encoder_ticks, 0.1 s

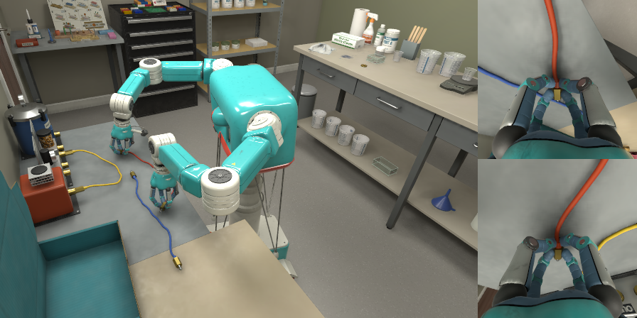R joints 91 33 -77 85 83 -84 46, 527 -75 21, 14 -3 -99, 90 41 12, 13, tips 0 -9 121, 12 0 122, 0 17 122, -15 0 121. L joints 74 70 -67 127 -97 92 -93, 395 276 21, 7 13 -99, -96 -24 -10, 13, tips 0 11 122, 11 0 122, 0 -16 122, -16 0 122. Torso joints 316. Base. Camera 418 1086 768, -26 -77 -58, -96 29 5
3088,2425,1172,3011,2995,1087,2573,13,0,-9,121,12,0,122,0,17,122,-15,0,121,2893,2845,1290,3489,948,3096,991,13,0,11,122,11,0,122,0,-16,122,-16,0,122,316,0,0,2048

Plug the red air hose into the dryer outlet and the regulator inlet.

3108,2439,1172,3019,3018,1080,2566,0,0,20,96,-28,0,81,0,-24,84,25,0,84,2915,2842,1302,3489,975,3113,986,0,0,-19,96,-28,0,80,0,26,82,25,0,83,318,0,0,2048
